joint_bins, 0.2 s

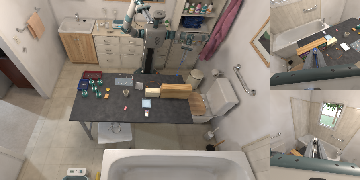R joints 127 21 -36 65 -110 98 16, 633 -155 905, 81 47 -35, 50 -86 0, 17. L joints 116 67 -85 125 -95 70 42, 599 286 440, 70 -27 -67, -36 -93 0, 17. Torso joints 695. Base. Camera 1900 -315 1592, -59 3 -81, 0 100 4

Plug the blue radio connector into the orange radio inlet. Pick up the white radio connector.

128 128 128 128 128 128 128 0 114 134 118 141 101 119 146 0 128 128 128 128
